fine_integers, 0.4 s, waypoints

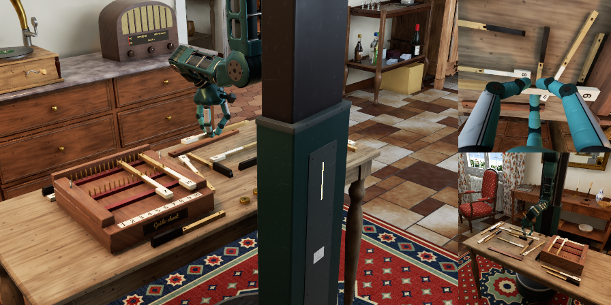R 274 -78 118, -4 0 -100, 49 87 -2, 15, tips 0 -16 152, 10 6 153, -17 10 153. Base. Camera -769 934 680, 64 -66 -40, -73 -68 -3
27433,-7807,11810,-7921,-30019,187,1508,0,-1595,15218,990,572,15274,-1744,1007,15293,0,0,0

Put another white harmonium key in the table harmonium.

28965,527,13349,-1208,-31027,-67,15,0,-1564,15209,720,462,15219,-1364,718,15121,2,0,-3
